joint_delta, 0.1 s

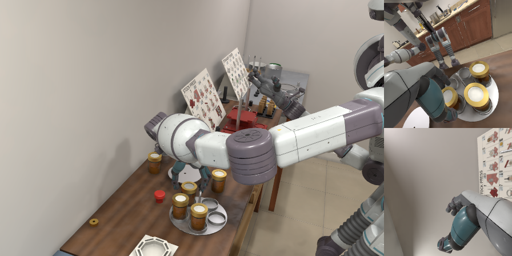R joints 0 5 21 128 129 -34 22, 497 -283 388, 24 66 71, 94 -35 1, 80, tips 21 7 153, 33 108 155, 9 108 155. L joints 89 42 -89 80 110 -97 -120, 639 242 89, -1 2 -100, 93 38 0, 71, tips 21 -12 153, 34 -103 155, 9 -103 154. Torso joints 523. Base. Camera 307 1305 862, 27 -86 -43, -94 -33 7

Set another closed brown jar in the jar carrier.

R500500500500500500500499t499500500i500499500m500501500 L508501510503509495522501t500500500i500500500m500500500 B500500500
